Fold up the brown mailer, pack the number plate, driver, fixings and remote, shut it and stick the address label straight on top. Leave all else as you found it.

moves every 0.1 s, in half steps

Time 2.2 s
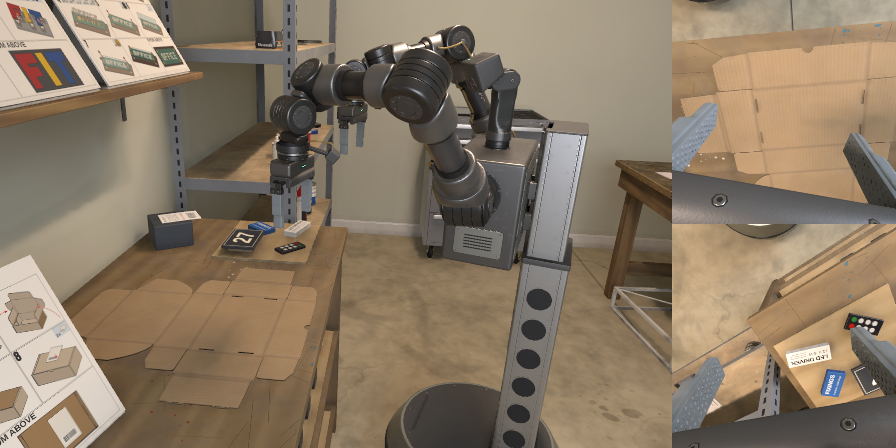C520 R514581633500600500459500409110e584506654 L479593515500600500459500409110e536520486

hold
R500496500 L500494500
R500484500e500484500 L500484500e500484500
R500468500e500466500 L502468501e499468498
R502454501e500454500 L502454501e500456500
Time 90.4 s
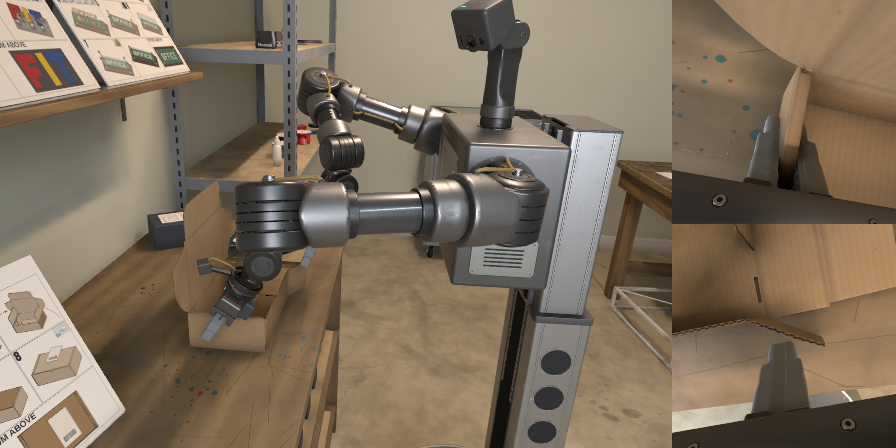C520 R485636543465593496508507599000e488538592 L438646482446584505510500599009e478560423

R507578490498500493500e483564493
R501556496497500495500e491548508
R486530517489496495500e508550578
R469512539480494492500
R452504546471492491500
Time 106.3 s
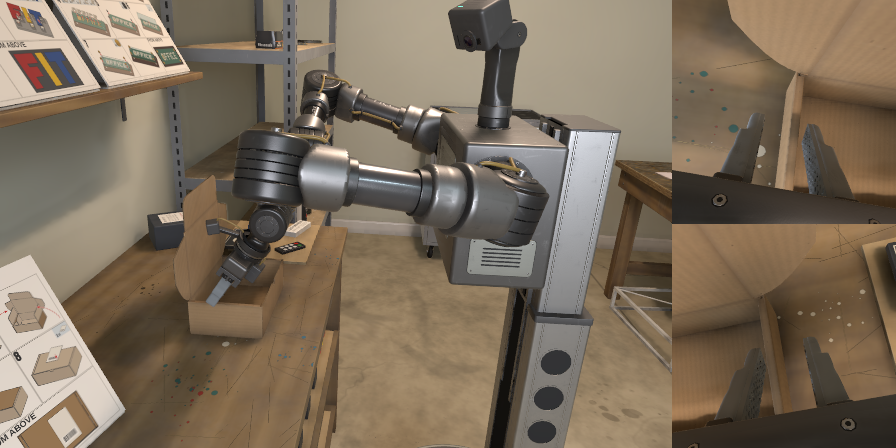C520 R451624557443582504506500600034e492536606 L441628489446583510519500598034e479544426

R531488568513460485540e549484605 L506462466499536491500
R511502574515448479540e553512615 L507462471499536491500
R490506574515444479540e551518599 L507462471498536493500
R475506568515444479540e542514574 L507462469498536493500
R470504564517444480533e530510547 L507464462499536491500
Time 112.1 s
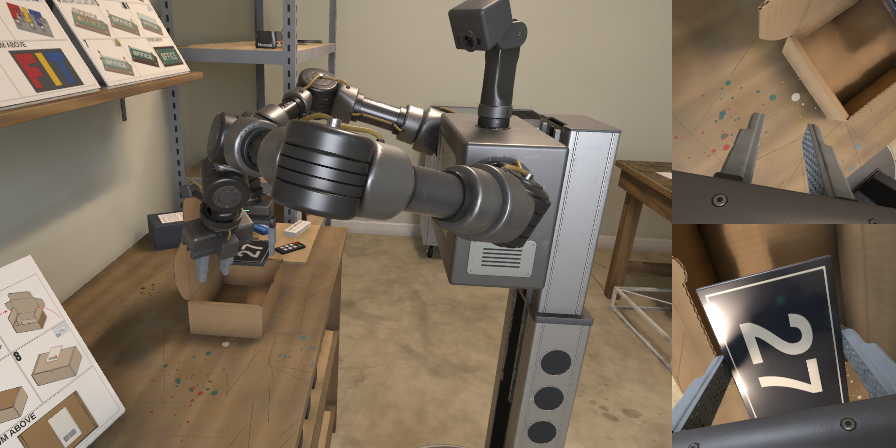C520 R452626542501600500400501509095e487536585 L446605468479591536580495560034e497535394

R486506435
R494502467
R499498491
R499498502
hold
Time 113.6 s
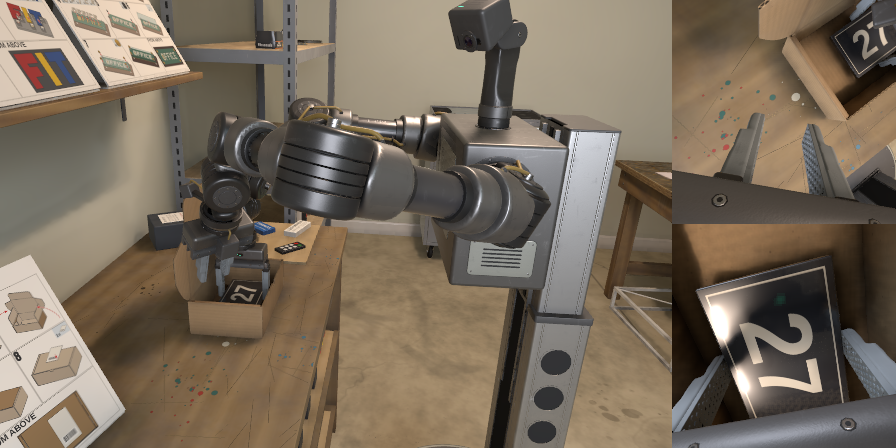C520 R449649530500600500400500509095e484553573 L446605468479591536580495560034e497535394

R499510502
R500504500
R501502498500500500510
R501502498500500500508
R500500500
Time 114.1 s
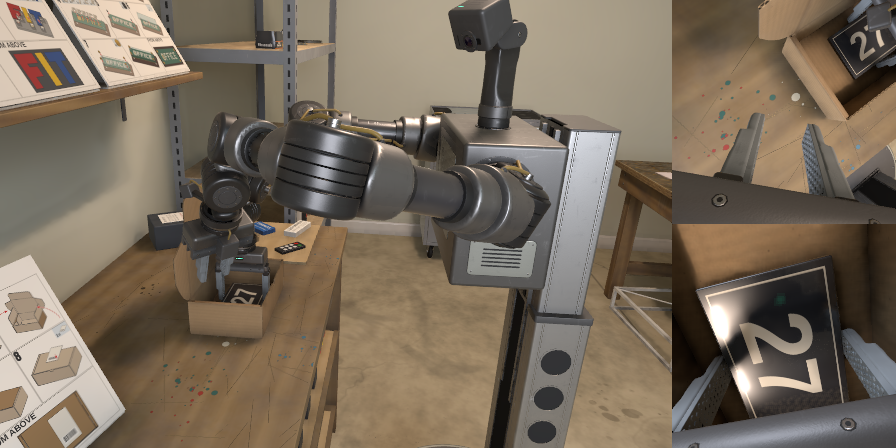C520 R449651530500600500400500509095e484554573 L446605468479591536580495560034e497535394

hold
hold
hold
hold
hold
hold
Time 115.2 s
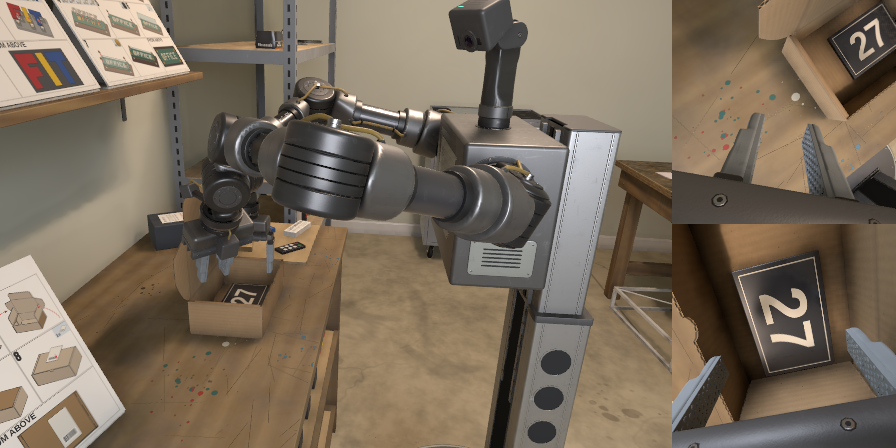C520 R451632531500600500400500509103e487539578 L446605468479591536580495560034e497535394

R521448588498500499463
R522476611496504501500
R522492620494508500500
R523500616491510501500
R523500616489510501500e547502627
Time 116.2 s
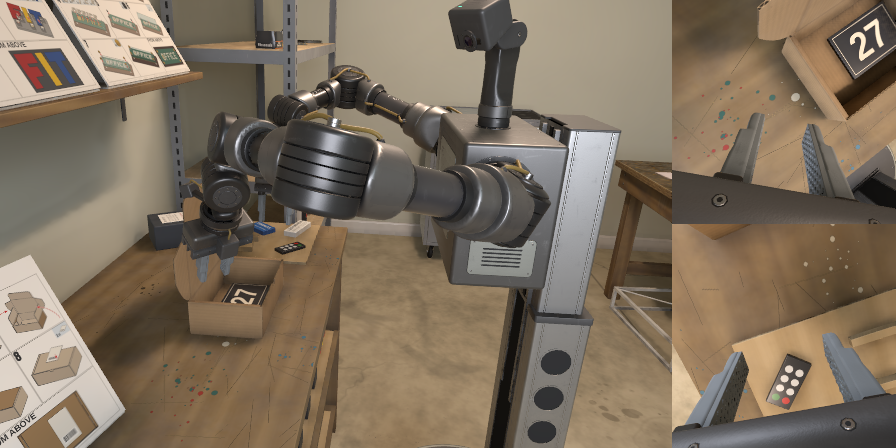C520 R462622586495599486402498522066e510536639 L446605469479591536580495560034e497535394

R523504616489512503500e579522583
R524504614489512503500e582524575
R524504614489510503500e579522564
R523506616489510503500
R522510613489510503500
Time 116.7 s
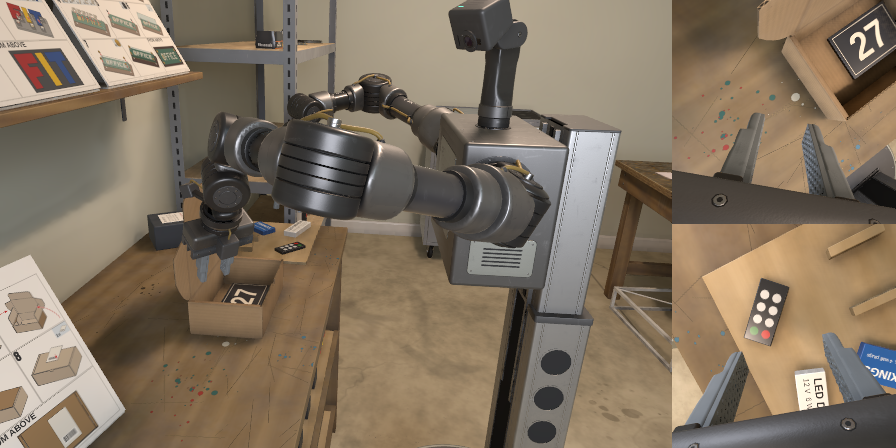C520 R469624620490596475405499533066e532543658 L446605469479591536580495560034e497535394

R522522611489510503500
R521536603491510501500
R517540581494508500500
R510536555498504501500
R506520527
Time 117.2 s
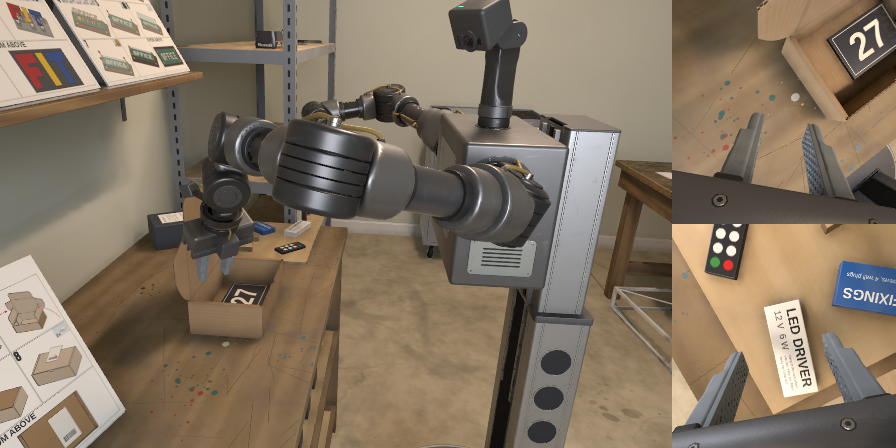C520 R473632644487594468408500539066e543550665 L446605469479591536580495560034e497535394

hold
R500498500
hold
R500504500
R498526499
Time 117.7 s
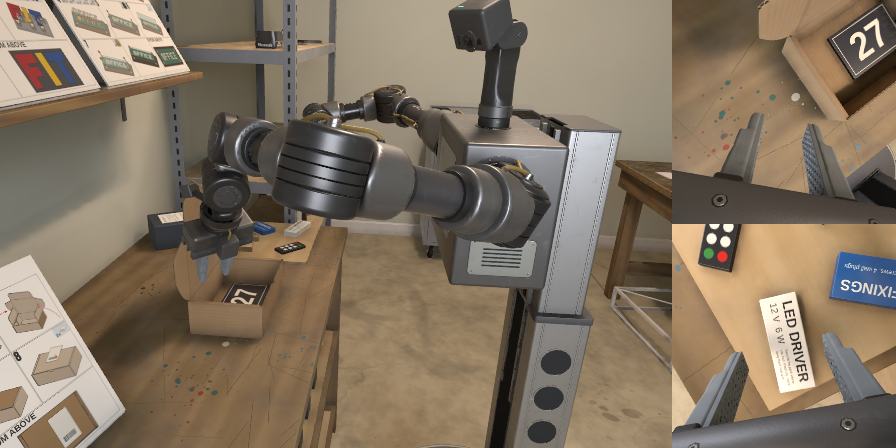C520 R474633645486594469408500539066e543551666 L446605469479591536580495560034e497535394

R499550498
R499562498
R499560498
R501542498
R500524500
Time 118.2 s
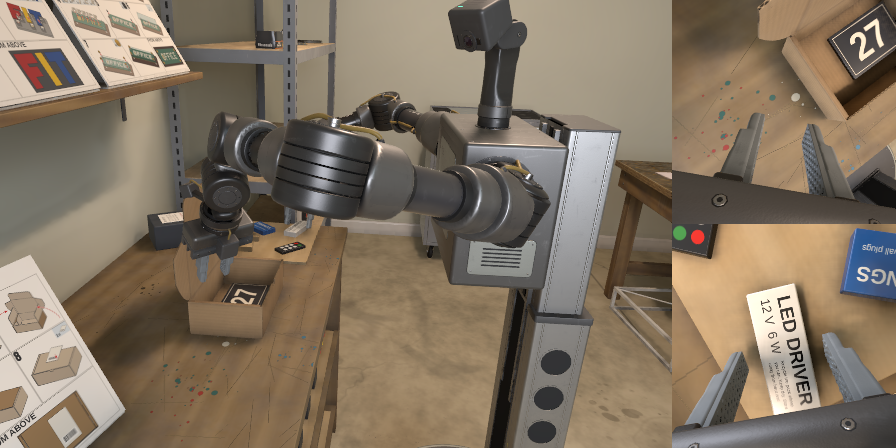C520 R473647644487594468408500539066e541556665 L446605469479591536580495560034e497535394

R500510500
R500504500500500500466
hold
hold
hold
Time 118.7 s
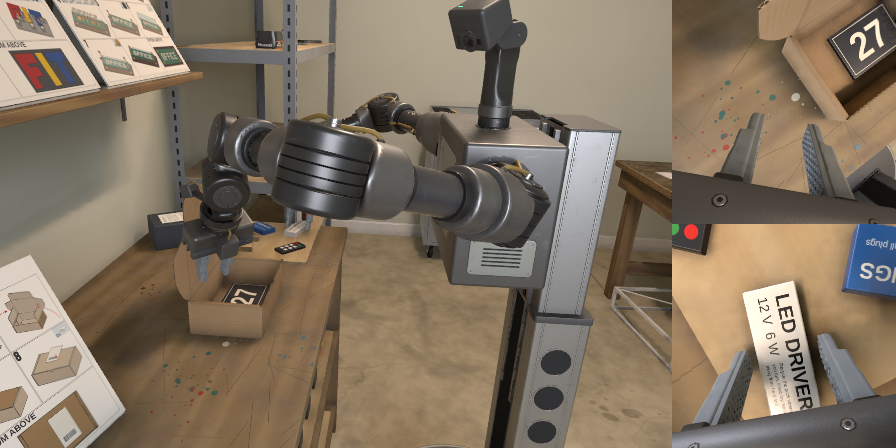C520 R473648644487594468408500539050e540557665 L446605469479591536580495560034e497535394

hold
hold
hold
R500486500
R501468496500502500500
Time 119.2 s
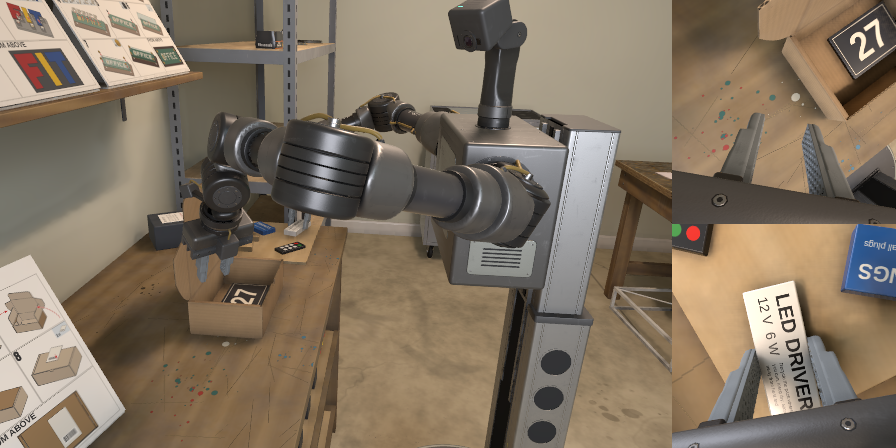C520 R473646644486594469408500539041e541557665 L446605469479591536580495560034e497535394

R497436476500508500500
R491410453500518500500
R484404430500530500500
R482422415498540499500
R478448401498544499500
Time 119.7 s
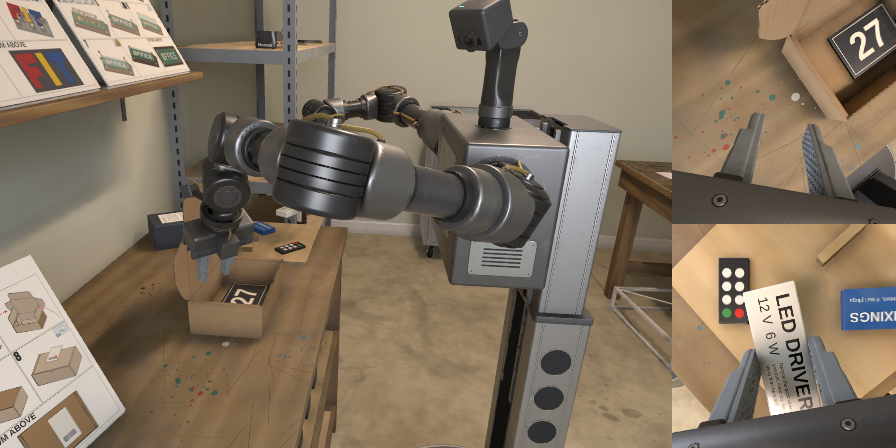C520 R470626628479594473421500561041e543550665 L447605468479591536580495560034e497535394

R475472390498546499500
R475488384500546500500
R477494384500546500500
R477496384498546499500e416476445
R477498384498546499500e407472429
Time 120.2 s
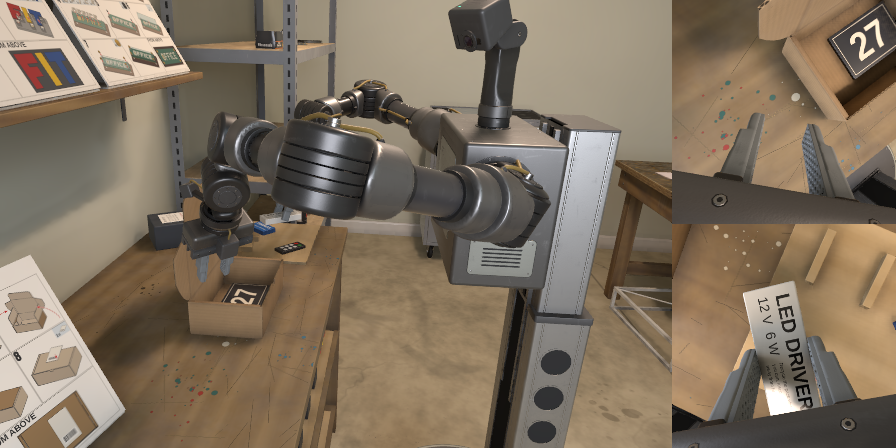C520 R464624601471594483449500586041e526546656 L446605469479591536580495560034e497535394

R477496384500546500500e401470413
R478498387500546500500e401474399
R477500384500546500500e404478385
R477502384500546500500e408482369
R474504385500546500500e420476358
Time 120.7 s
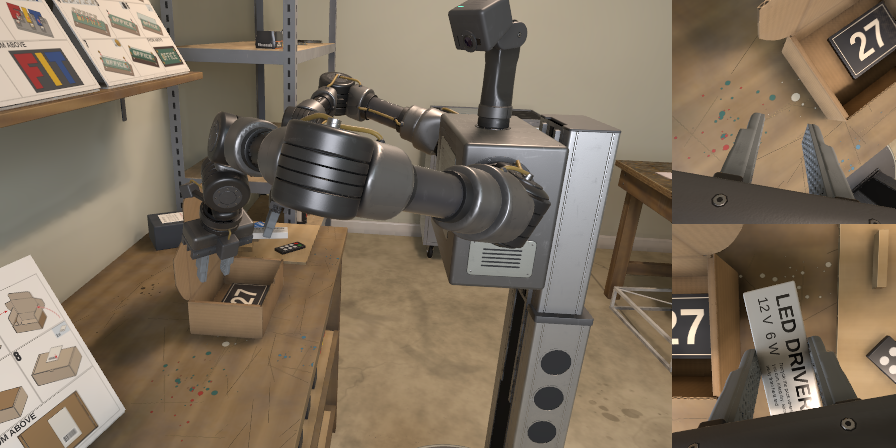C520 R457624567466594498493500600041e500540627 L446605469479591536580495560034e497535394

R474506387500542500500e437470351
R472508387499528502500e451482359
R473510389e465500383
R478508408
R485506435
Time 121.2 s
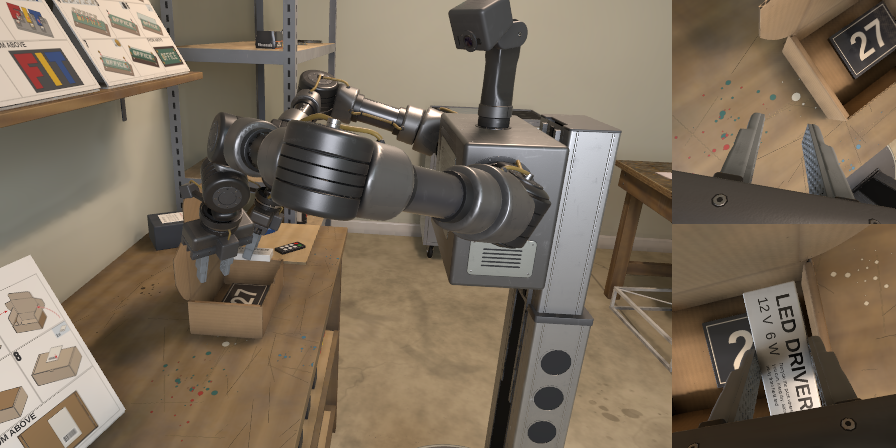C520 R451626540466594504509500600041e488537593 L446605468479591536580495560034e497535394

R491502468
R499500491
hold
hold
hold
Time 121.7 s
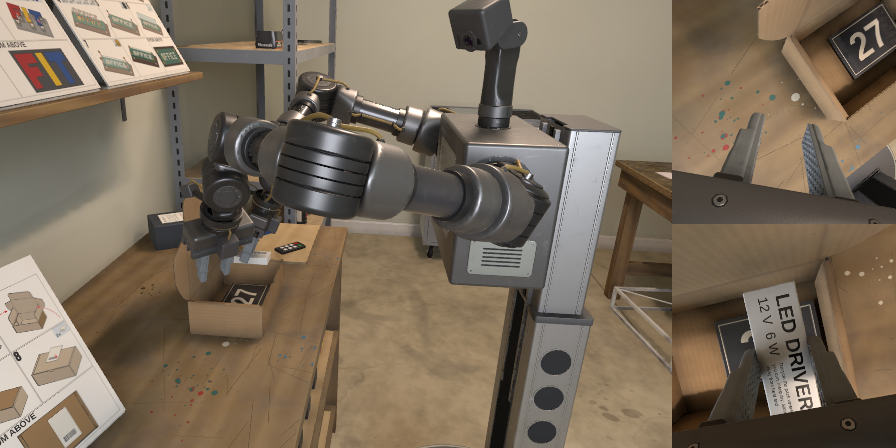C520 R450626538465594503509500600041e488538589 L446605469479591536580495560034e497535394

hold
R500526500
R500554500
R498570499
R498566501
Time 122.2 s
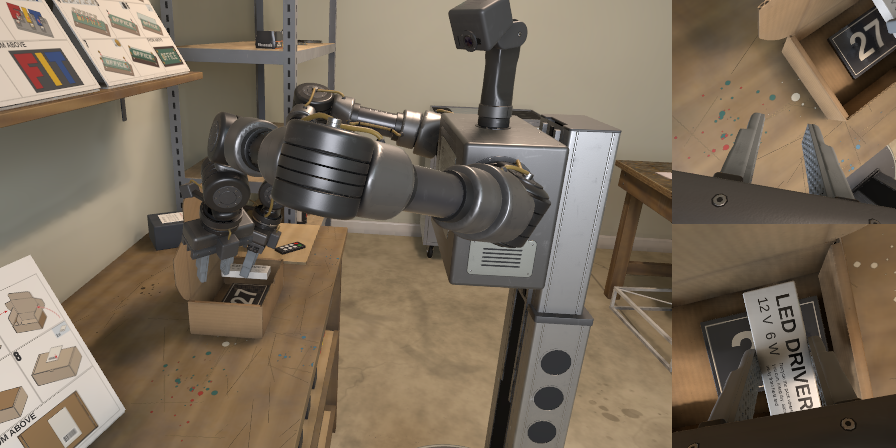C520 R450638537466594503509500600041e486545588 L446605469479591536580495560034e497535394

R499552502
R500538500
R500526500
R502522501
R502516501
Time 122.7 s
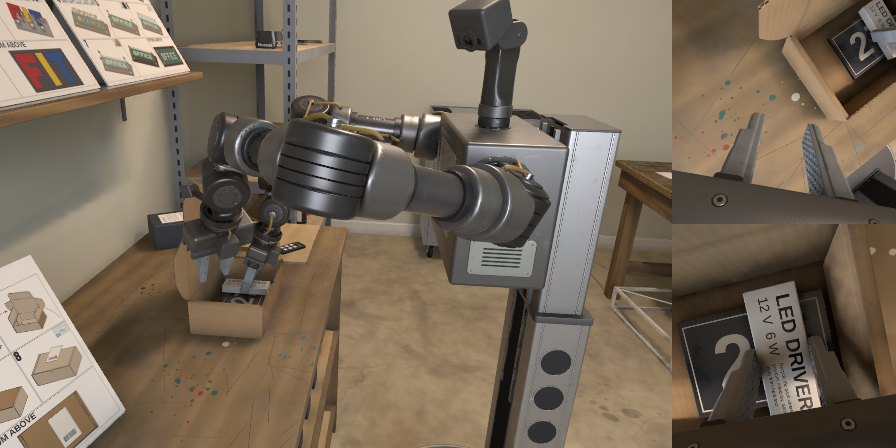C520 R450647538466594503509500600041e485552588 L446605469479591536580495560034e497535394

R500510500
R500506500
R500504500500500500514
hold
hold
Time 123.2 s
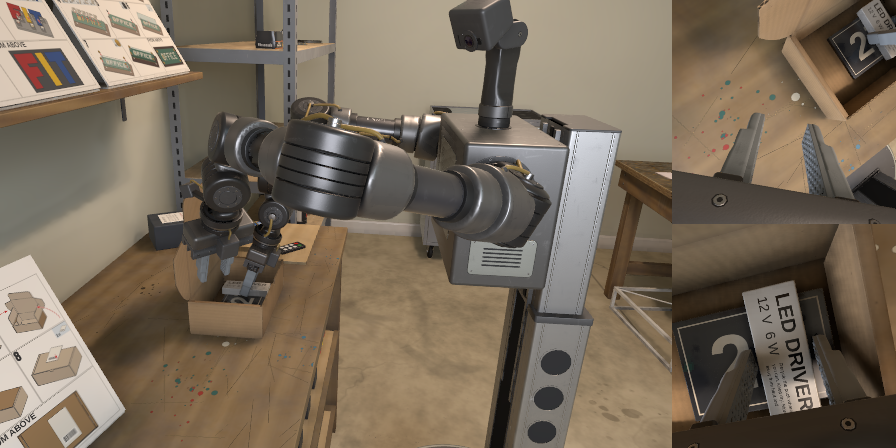C520 R450648537466594503509500600049e485554587 L447605468479591536580495560034e497535394

hold
hold
hold
hold
R504450499e505460504
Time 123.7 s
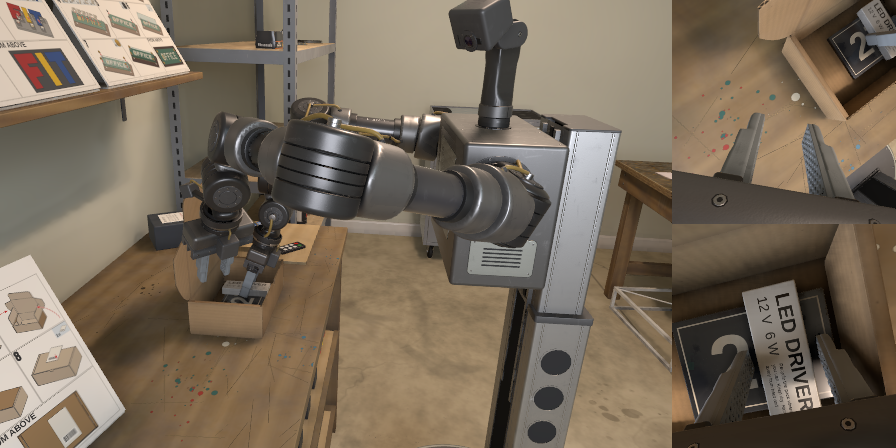C520 R450647538466594503509500600055e484554588 L446605469479591536580495560034e497535394

R508404502e512422508
R512384514
R517394532
R519424567501498498500
R521460596501494498540
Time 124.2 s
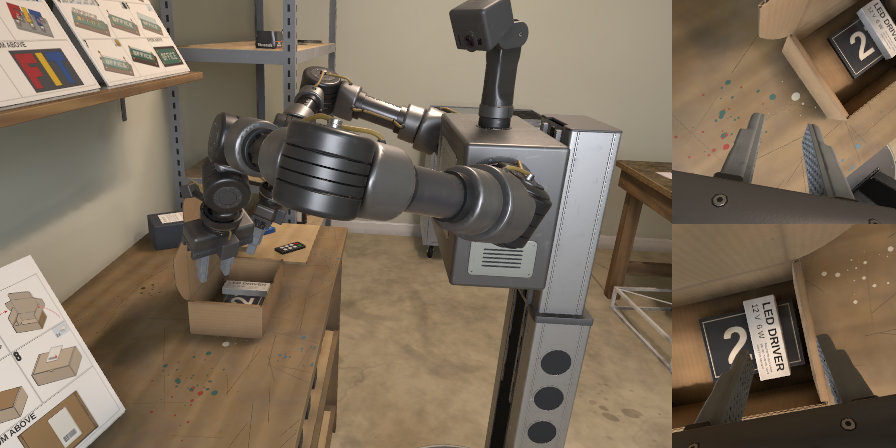C520 R453623544465594503508500600055e490535597 L447605468479591536580495560034e497535394

R521486615501484496540
R516498618502472494540
R506502617502468492540e555504620
R496504616502468492500
R486502613502468494500
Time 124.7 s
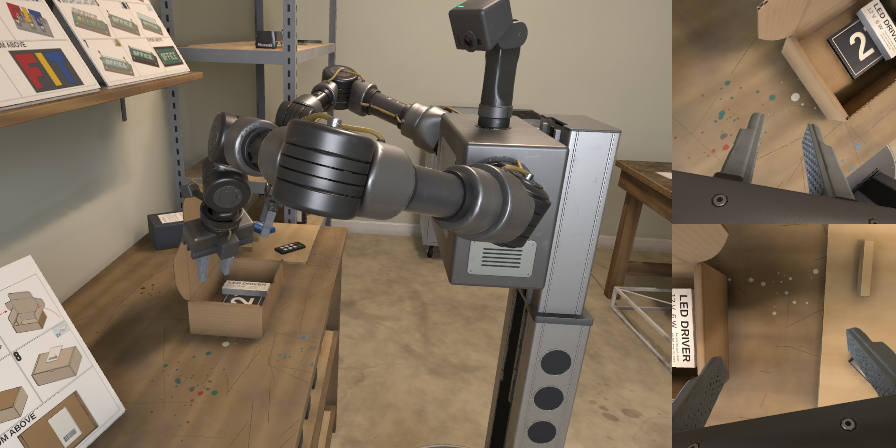C520 R455622578471596496483498598103e502535628 L446605469479591536580495560034e497535394

R480504613502466494500
R477504616504466495500
R479504615504468495500
R480502613504468495500e535502536
R480504613504468493500
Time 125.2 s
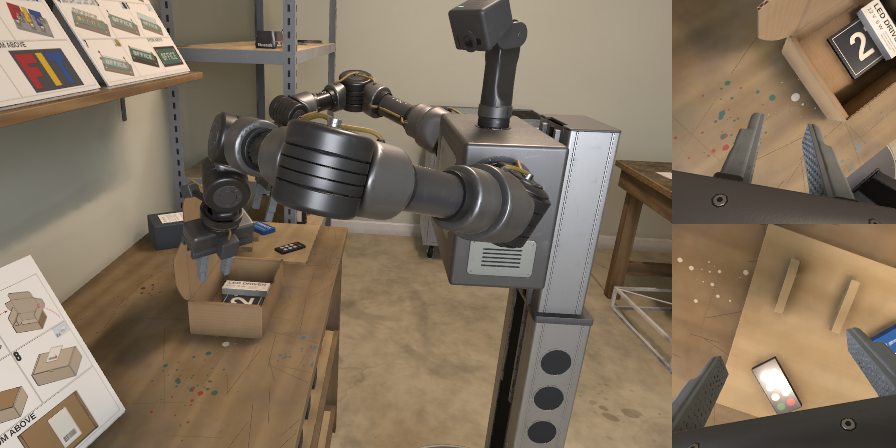C520 R450623608478597491454498589103e515539645 L446605469479591536580495560034e497535394

R477506614504468495500
R479512615502466494500
R481526611504466495500
R482540601504468495500e476532489
R487546577503478497500
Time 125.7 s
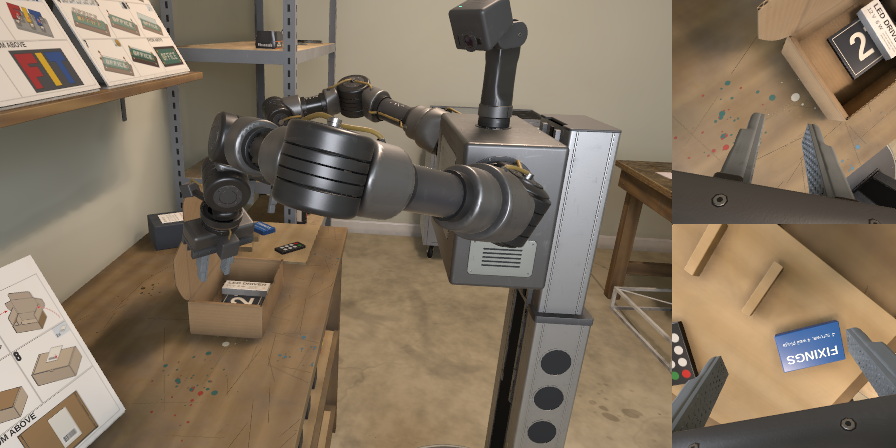C520 R444630637487598487430500572103e515543646 L446605469479591536580495560034e497535394

R490542551502490499500
R494524525502496499500
R500508508
hold
hold
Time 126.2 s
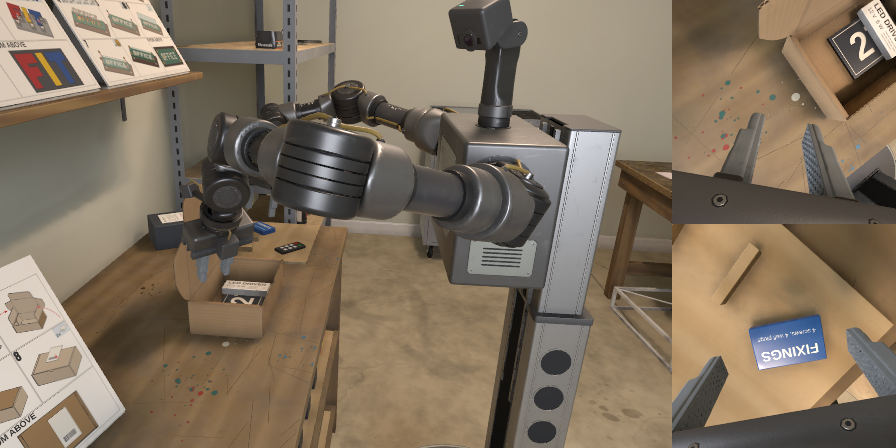C520 R444634642488599487428500569103e512547644 L446605469479591536580495560034e497535394

hold
hold
R503524503500502500500
R506548508500506500500
R508562509
R505560506
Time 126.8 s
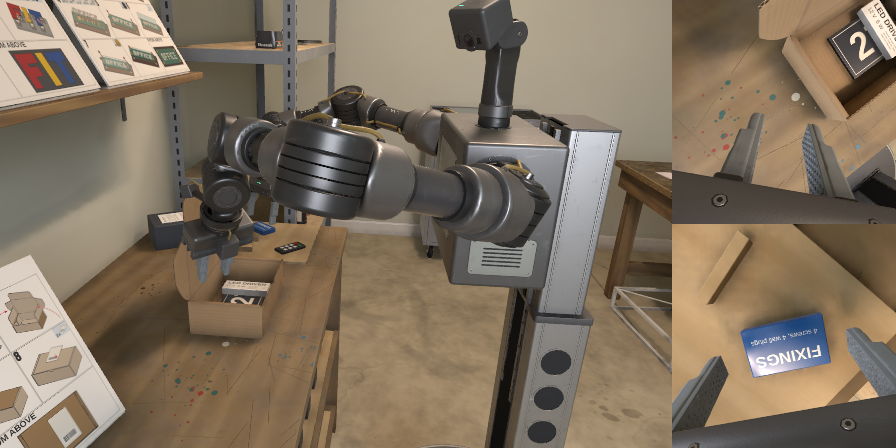C520 R444642643488599488430500571103e512552645 L446605469479591536580495560034e497535394

R501544502
R500522500
R501508498
R500504500499500502467
R500502500
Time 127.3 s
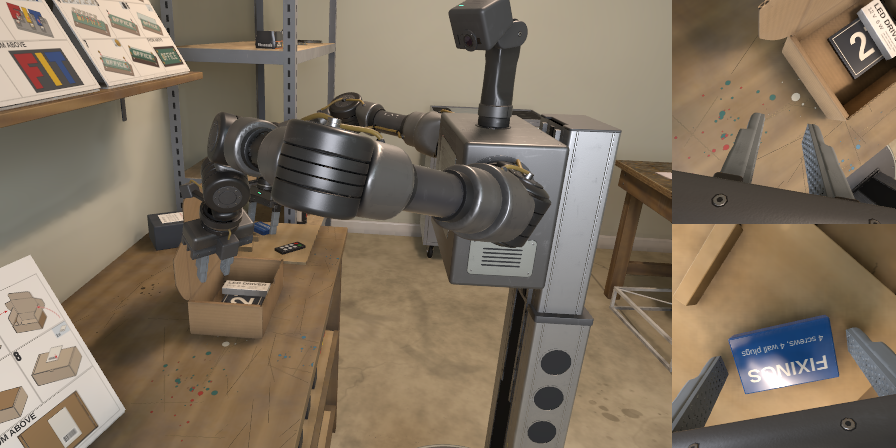C520 R444649643488598488430500571103e511556645 L446605468479591536580495560034e497535394

R500502500500500500500
R500500500
hold
hold
R500496500
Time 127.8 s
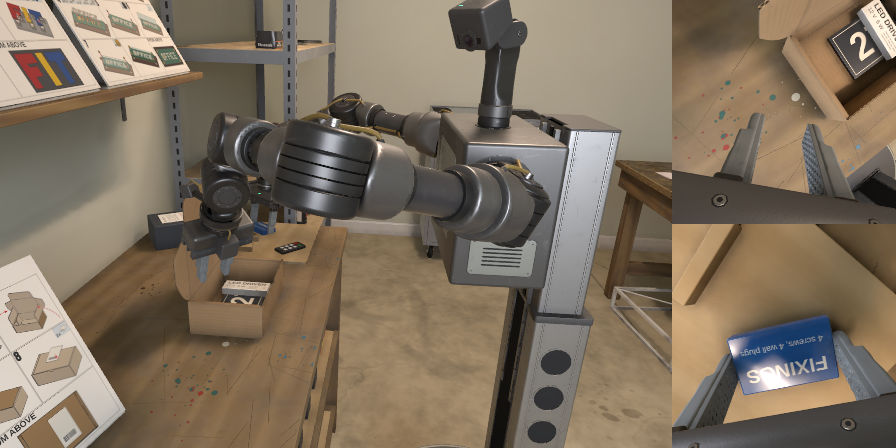C520 R445649643488598488430500571079e511556645 L446605469479591536580495560034e497535394

R500486500
R501468496
R505438478500496500500
R509412459500492500500
R512408439500486500500
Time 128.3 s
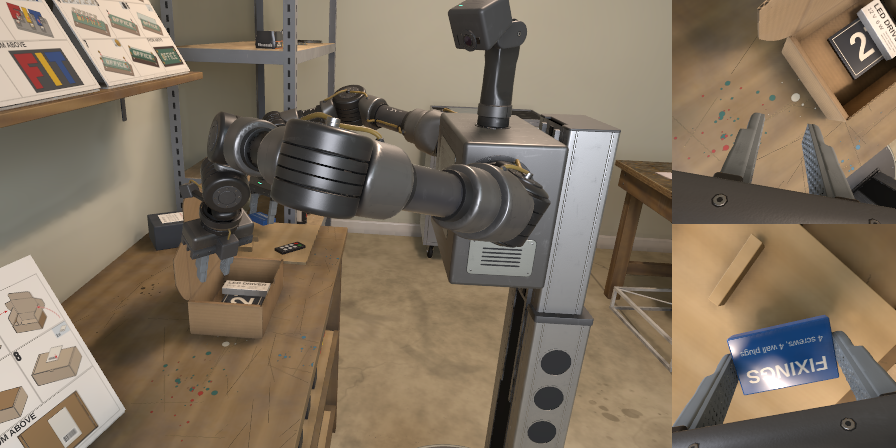C520 R445637639487598487428500569079e514549646 L446605469479591536580495560034e497535394

R515418423501482498500
R517444409501480498500
R518466395499478498500
R519486389499478498500
R521494385498478499500
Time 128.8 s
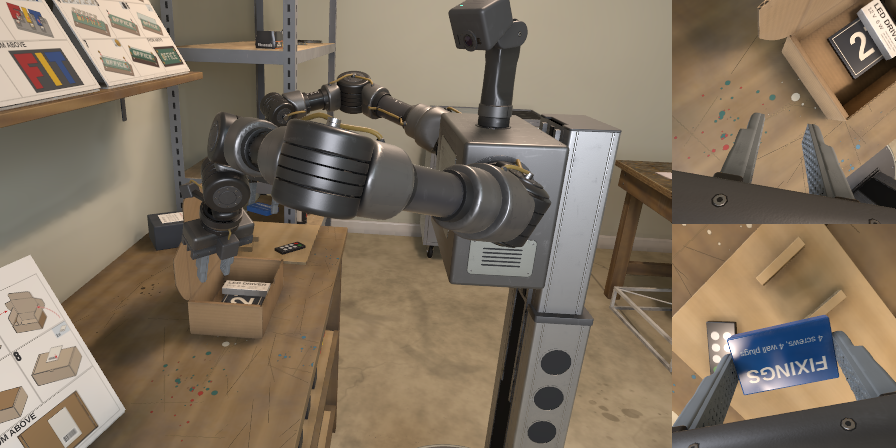C520 R449624618490599486418500557079e513540643 L446605469479591536580495560034e497535394

R522496387498478499500
R521498389500478500500
R522498387500478500500
R520500387498478499500
R514500387498478499500
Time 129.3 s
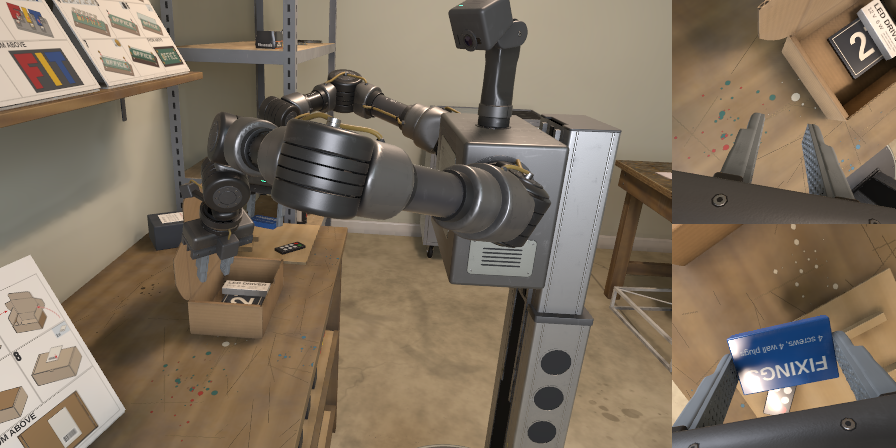C520 R455624585493599484407500537079e506539634 L446605469479591536580495560034e497535394

R508500385500478500500
R501502387500478500500e456492424
R495504388500478500500
R488504390498480499500
R483504390498480499500
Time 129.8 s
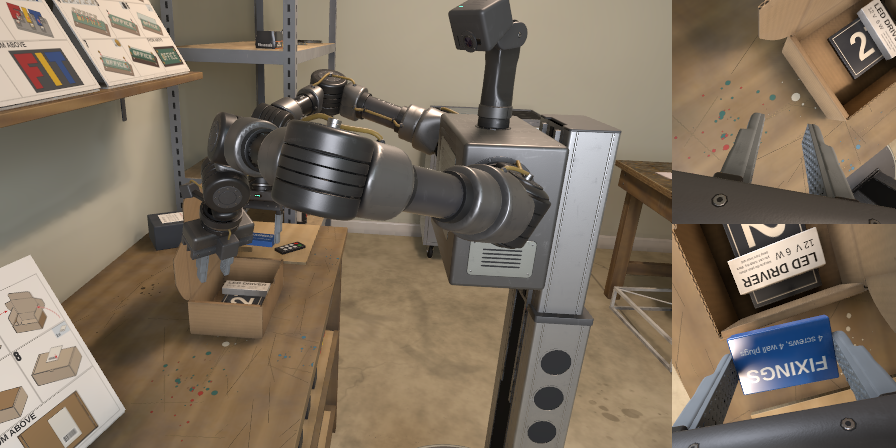C520 R455624555497599483402500518079e494538613 L446605468479591536580495560034e497535394

R482504390500484500500
R482504388499488502500
R482506388
R482506388
R482504390
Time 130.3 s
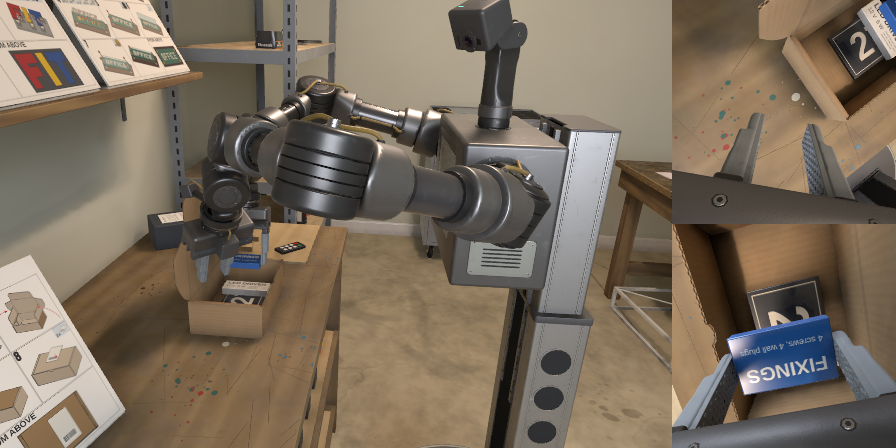C520 R450626525499598483400500509079e487540585 L446605468479591536580495560034e497535394

R482504394
R487504414
R490502438
R495500469
R499500491
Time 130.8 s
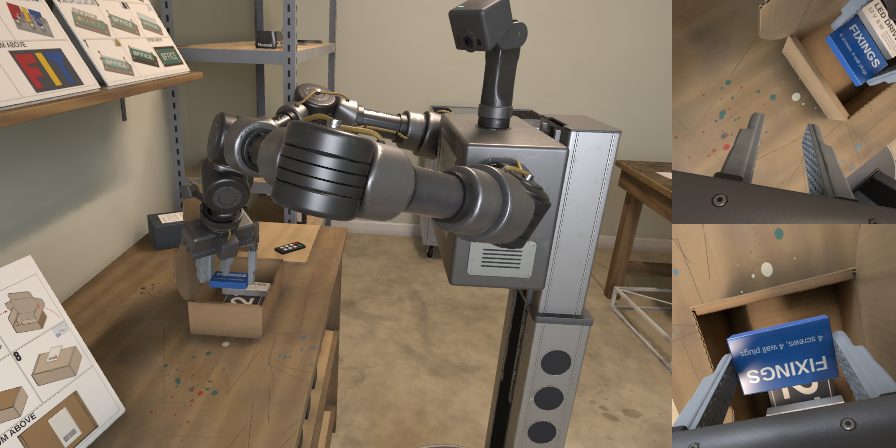C520 R447627505499598483400500509079e487543564 L446605468479591536580495560034e497535394

hold
hold
R500530500
R498562499
R500578500
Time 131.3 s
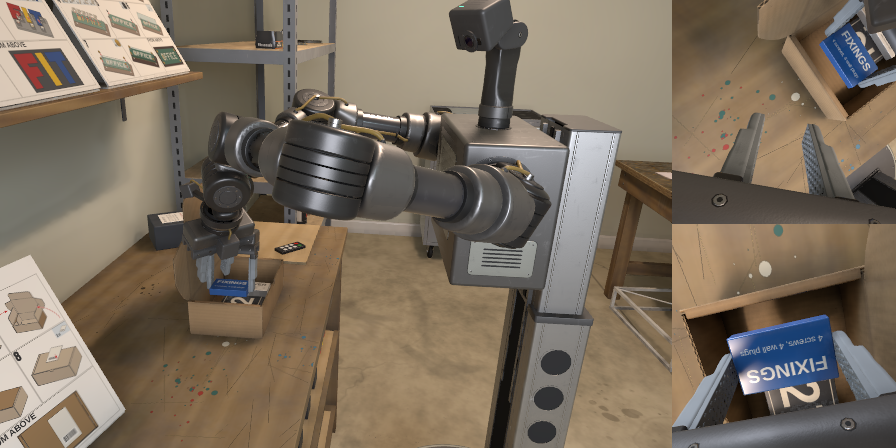C520 R447631505498598482400500509079e486548564 L447605468479591536580495560034e497535394

R500572500
R500558500
R500544500
R502532499
R502522501
